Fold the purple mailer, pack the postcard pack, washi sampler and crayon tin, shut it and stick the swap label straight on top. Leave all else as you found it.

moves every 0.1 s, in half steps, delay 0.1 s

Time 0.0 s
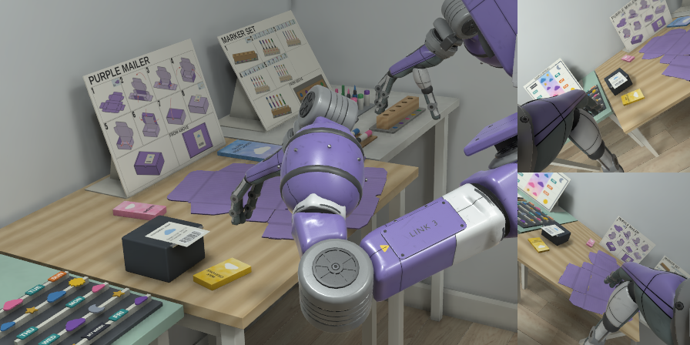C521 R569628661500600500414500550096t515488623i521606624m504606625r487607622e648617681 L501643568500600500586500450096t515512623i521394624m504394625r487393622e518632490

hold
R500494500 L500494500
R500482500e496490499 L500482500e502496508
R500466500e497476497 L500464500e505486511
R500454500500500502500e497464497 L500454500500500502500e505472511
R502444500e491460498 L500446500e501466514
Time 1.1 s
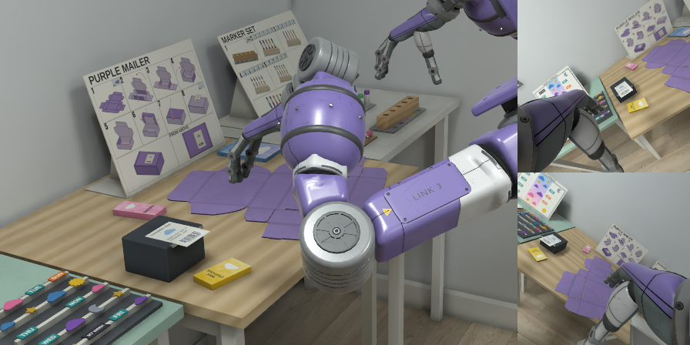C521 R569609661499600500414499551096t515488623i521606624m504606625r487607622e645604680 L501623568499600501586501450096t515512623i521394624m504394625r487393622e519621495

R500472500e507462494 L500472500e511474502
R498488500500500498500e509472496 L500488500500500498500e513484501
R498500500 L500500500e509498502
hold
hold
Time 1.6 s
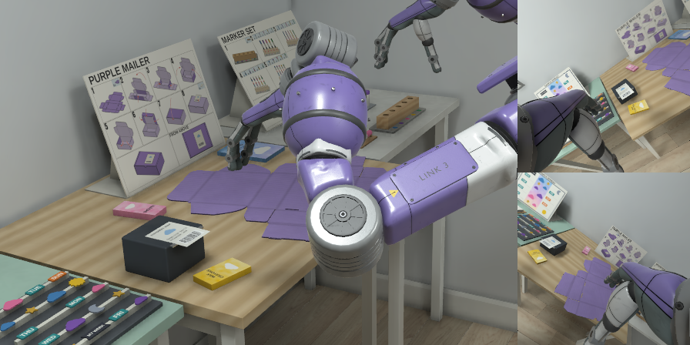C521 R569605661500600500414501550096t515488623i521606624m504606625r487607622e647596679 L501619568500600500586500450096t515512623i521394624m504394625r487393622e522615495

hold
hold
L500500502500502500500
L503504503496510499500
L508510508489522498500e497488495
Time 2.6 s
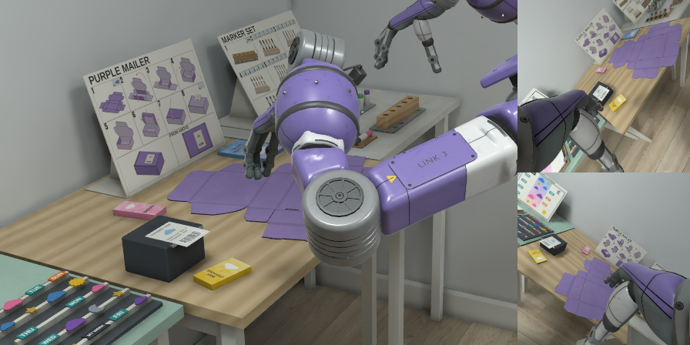C521 R569605661500600500414500551096t515488623i521606624m504606625r487607622e647596679 L505625571500599485560488421096t515512623i521394624m504394625r487393622e521610493

L526536498494570485500e502458467
L521532493503566485500e506458466
L514530490511560485500e510460465
L504522491517550486500e512462464
L496518491524538488500e514468464
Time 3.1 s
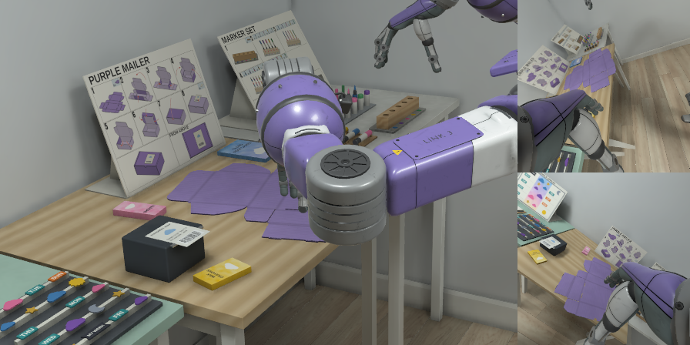C521 R569605661500600500414500551096t515488623i521606624m504606625r487607622e647596679 L511634570500598482499482402096t515512623i521394624m504394625r487393622e521598485

L488512493527528492500e515472466
L484508492526518496500e514478472
L480504492525510500500e516482472
L480502494519504502500e512488481
L485502495513502501500e507492488
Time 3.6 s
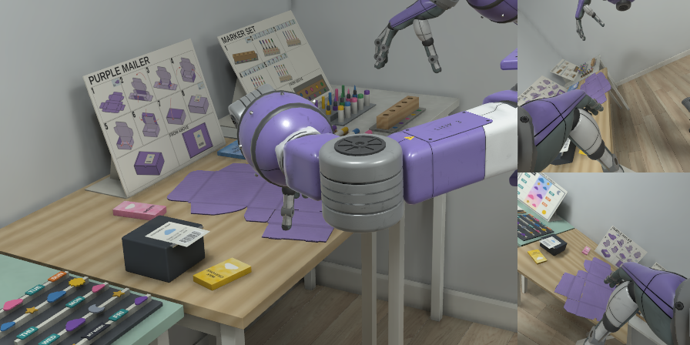C521 R569605661500600500414500550096t515488623i521606624m504606625r487607622e647596679 L508638569503600506474506404096t515512623i521394624m504394625r487393622e525591477

L491502498506500501500
L498500499
hold
L500500500
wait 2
Li499500500m500510500r500504501
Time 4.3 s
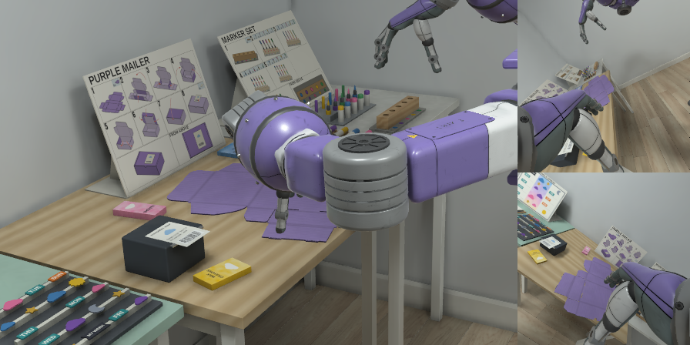C521 R569605661500600500414500551096t515488623i521606624m504606625r487607622e647596679 L506638569503599510474510404096t515512623i521394624m504394625r487393622e526590475

Li497500500m500534493r500524499
Li495500500m501554471r501557481
Lm502547457r502558455
Li497500500m502524463r503535451
hold
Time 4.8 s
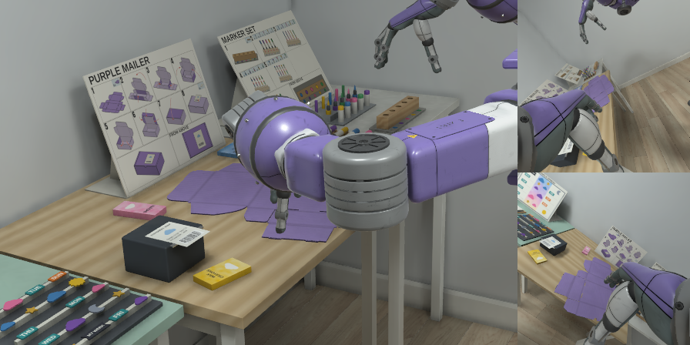C521 R569605661500600500414500551096t515488623i521606624m504606625r487607622e647596679 L506638569503600510474510404074t515512623i517396624m505450596r489451600e526590475

Lm500502493
Lm500500495r500500495
Lr500499496
hold
R500500498496502501500
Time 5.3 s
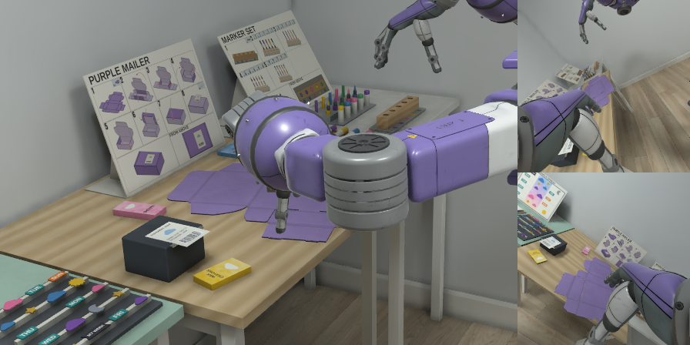C521 R569605661500600500414500551096t515488623i521606624m504606625r487607622e647596679 L506638569503600510474510404071t515512623i515395624m506456575r490460567e526590475

R499502494492506502500
R498502492488510503500
R498502490484510504500
R495500489479512505500e510496500
R495500487474516504500e508492500
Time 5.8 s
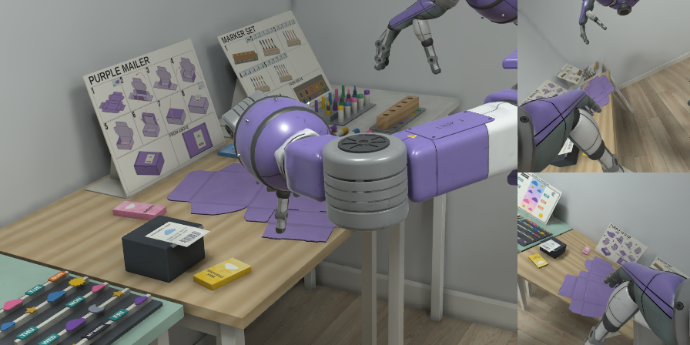C521 R568605659498600491417503556096t515488623i521606624m504606625r487607622e647597679 L506638569503600510474510404071t515512623i515395624m506456574r490460566e526590475

R494500485472520504500e508494500
R494500483470522505500e504500499
R493498481466526506500e506498499
R493498479460530505500e512498499
R491494480455532502500e510494500
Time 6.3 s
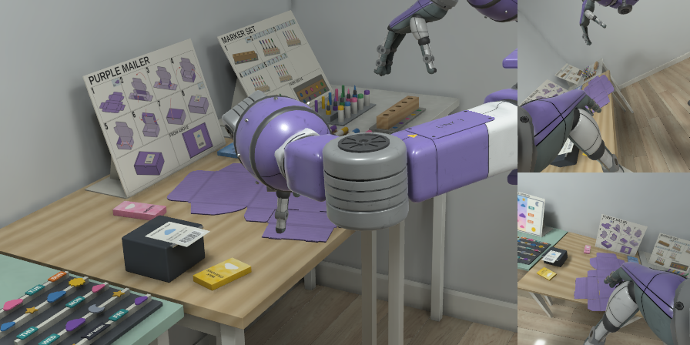C521 R566605655490594469427514567096t515488623i521606624m504606625r487607622e649596679 L506638569503600510474510404071t515512623i515395624m506456574r490460566e526590475

R491492480453534501500e510496500
R491490480451538501500e510494498
R489488478446542498500e510498500
R487486478441544495500e510498500
R485484479437544494500e512500499
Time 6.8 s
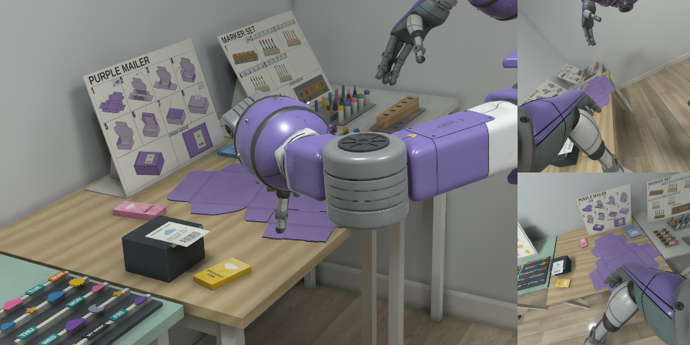C521 R563602647470570435454549574096t515488623i521606624m504606625r487607622e651594678 L506638569503600510474510404071t515512623i515395624m506456574r490460566e526590475

R480484478434546491500e510498500
R476484475425548489500e506500499
R469482474418548484500e502504500
R463484472411548480500e494508499
R449486467400548476500e490514500
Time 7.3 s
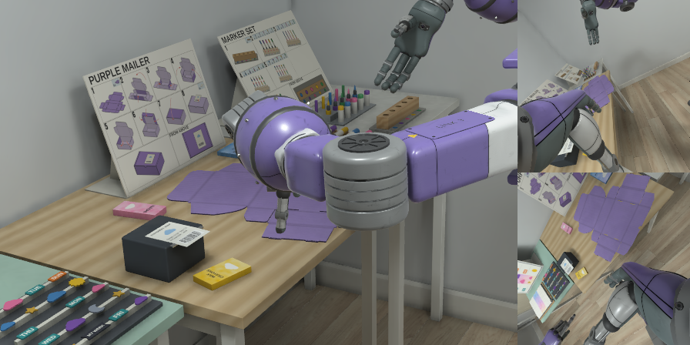C521 R555595640441524423488592538096t515488623i521606624m504606625r487607622e653594678 L506638569503600510474510404071t515512623i515395624m506456574r490460566e526590475

R437492468391546472500e482520500
R427500470381546466500e475526500
R427508478385544464500e473528498
R426518485380542461500e470532497
R431526494379540457500e472530496
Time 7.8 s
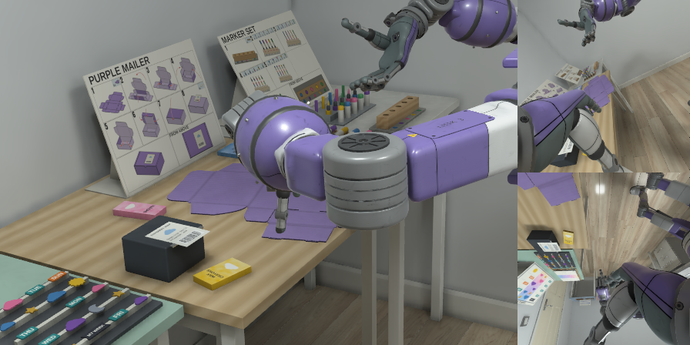C521 R537592633411479459510578439096t515488623i521606624m504606625r487607622e647600678 L506638569503600510474510404071t515512623i515395624m506456574r490460566e526590475

R439528504382538452500e477522497
R456526513388534452500e485512497
R475514516408528458500e496498501
R490506517421522461500e505486503
R500496516433516467500e511482504
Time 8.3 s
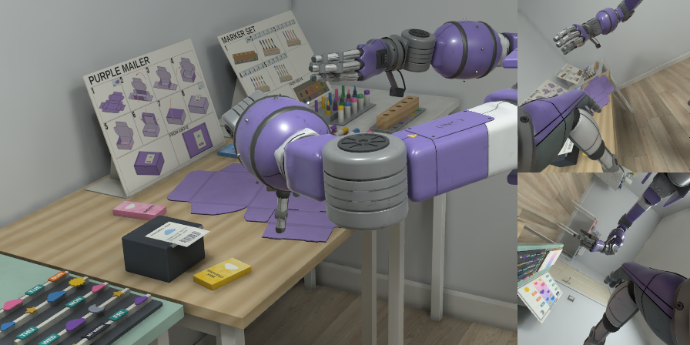C521 R522599637400504506493481402096t515488623i521606624m504606625r487607622e642604678 L506638569503600510474510404071t515512623i515395624m506456574r490460566e526590475

R506492517442512471500e513482503
R510494516448512473500e515480503
R510496518452512472500
R508502519454514470500
R507514523460516468500e511482502
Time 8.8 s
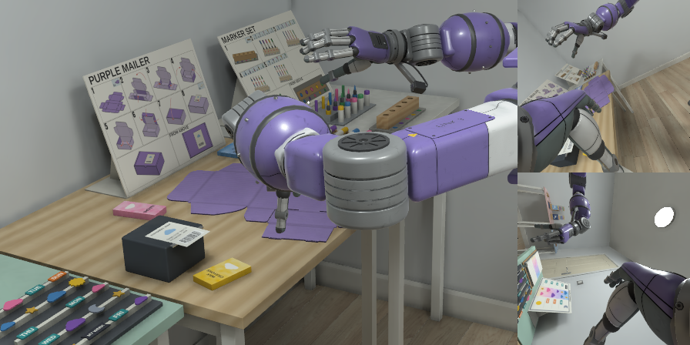C521 R523599641407535508471440425096t515488623i521606624m504606625r487607622e646598678 L506638569503599510474510404071t515512623i515395624m506456574r490460566e526590475

R506526527468516469500e511486502
R507538531476516467500e506486501
R510546535483516463500e506488501
R514554534489514462500e506490501
R517560529495510460500e498490500
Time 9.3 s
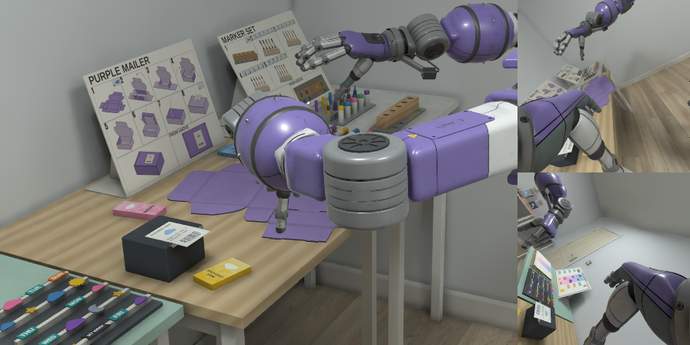C521 R526607649423564506442434453096t515488623i521606624m504606625r487607622e648594679 L506638569503600510474510404071t515512623i515395624m506456574r490460566e526590475

R522564526499506459500e498492500
R529562520501500459500e498494500
R534558515503494460500
R537552508503488462500
R539544499500484467500
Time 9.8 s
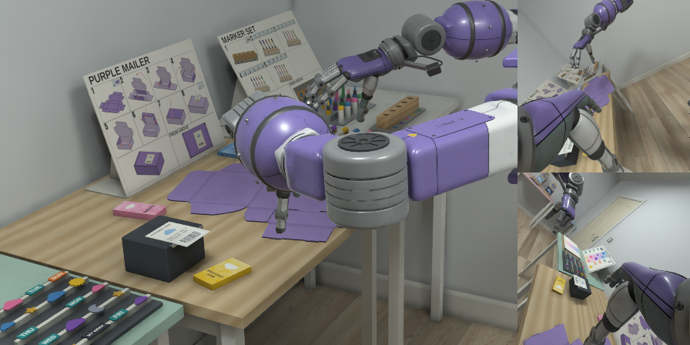C521 R535626656455589507418462458096t515488623i521606624m504606625r487607622e648593679 L506638569503600510474510404071t515512623i515395624m506456574r490460566e526590475

R538536495499482469500
R537528493498480474500e494490501
R535520490497480478500e494488501
R533514490495480481500e496494501
R528510489494482485500e492498500
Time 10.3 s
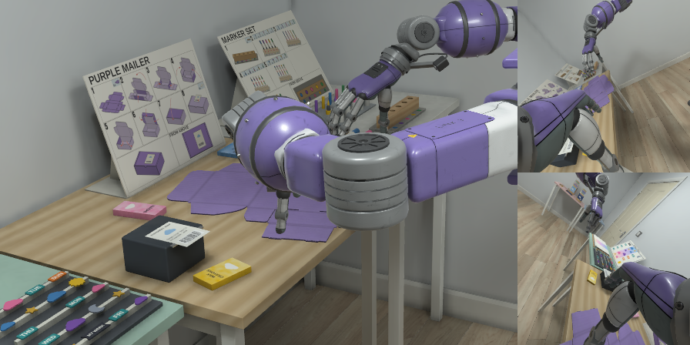C521 R546636654480598501419484443096t515488623i521606624m504606625r487607622e647591679 L506638569503600509474510404071t515512623i515395624m506456574r490460566e526590475

R524508490495484487500e498500500
R520506491496486491500e498498500
R517502492494488493500e498496500
R511500495497490495500
R507500496497494497500
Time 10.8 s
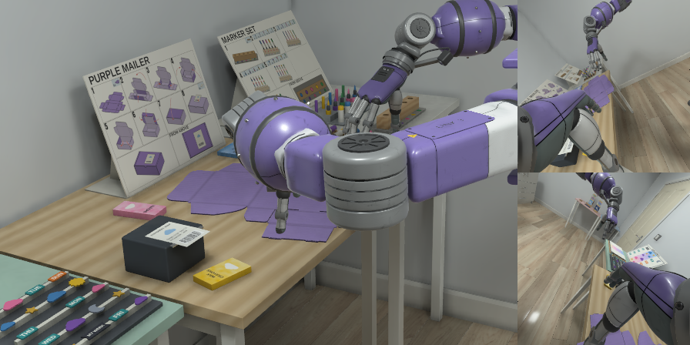C521 R553638651491599494427489432096t515488623i521606624m504606625r487607622e646590679 L506638569503600510474510404071t515512623i515395624m506456574r490460566e526590475

R503500497498498499500
hold
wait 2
Ri499500500m500496500
Ri498500500m500476497r500484501
Ri496500500m501450480r500456492
